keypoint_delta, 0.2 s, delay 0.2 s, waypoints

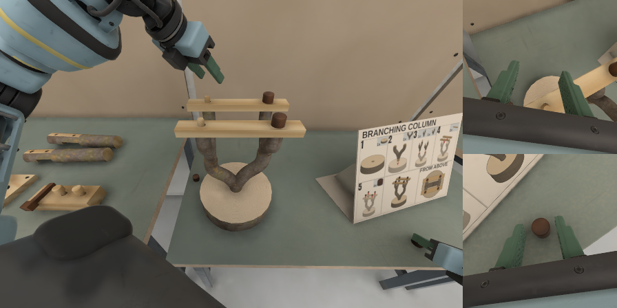R 545 466 151, 32 67 67, 90 0 -43, 40. L -55 111 418, 40 74 54, 80 0 -60, 54. Base. Head 29 42. Camera 504, 0 67 74, 100 0 0

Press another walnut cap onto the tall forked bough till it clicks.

R501521505500500500500500500 L500500500500500499500500500 B500500500 E499500
